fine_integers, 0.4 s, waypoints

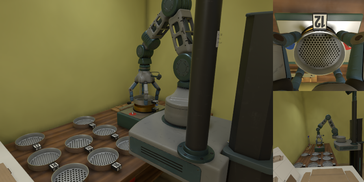R 426 -224 155, 0 0 -100, 70 71 0, 117, tips 0 -66 157, 68 0 158, 0 70 158, -66 0 158. Base. Camera -235 577 478, 65 -72 -26, -74 -67 0
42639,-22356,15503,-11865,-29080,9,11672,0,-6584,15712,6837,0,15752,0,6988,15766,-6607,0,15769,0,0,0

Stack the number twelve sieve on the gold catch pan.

42466,-22499,14951,-11869,-29072,28,10213,0,-4913,15630,4235,400,15655,100,4180,15662,-4207,400,15569,14,0,1
